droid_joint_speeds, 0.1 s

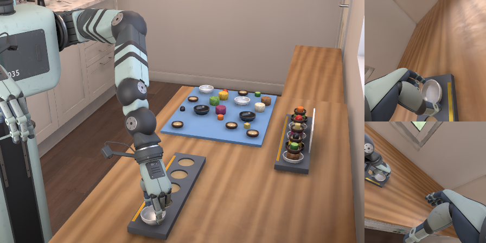R joints 151 43 51 109 64 -9 -27, 511 -236 284, 0 0 -100, 100 0 0, 81, tips 13 -10 103, 18 89 104, 3 90 105, -11 90 102. L joints 103 -3 45 61 29 -3 -35, 644 -21 35, 0 -1 -100, -93 38 0, 34, tips 12 -6 105, 12 -68 105, 5 -37 55, -9 -36 48. Torso joints 754. Base. Camera 1221 -558 639, -61 66 -43, 74 67 0

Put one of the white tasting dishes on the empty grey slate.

[0.00, 0.00, 0.00, 0.00, 0.00, 0.00, 0.00, 0.00, 0.000, 0.000, 0.000, 0.000, 0.000, 0.000, 0.000, 0.000, 0.000, 0.000, 0.000, 0.000, -0.01, 0.00, -0.01, -0.01, -0.01, 0.00, 0.00, 0.76, 0.000, 0.000, 0.000, 0.000, 0.000, 0.000, 0.000, 0.000, 0.000, 0.000, 0.000, 0.000, 0.000, 0.000, 0.000, 0.00]
